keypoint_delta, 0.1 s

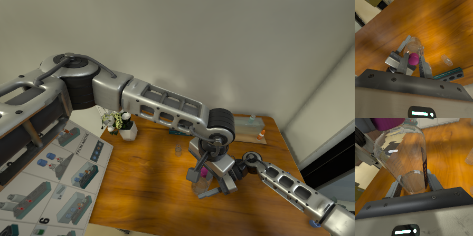R 77 543 194, -88 42 -22, -25 -1 97, 59. L 83 426 194, 0 100 0, -64 0 77, 27. Base. Camera 569, 0 70 71, 100 0 0

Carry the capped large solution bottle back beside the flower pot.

R499500501500500507503500488 L500501500517500479482500520 B500500500
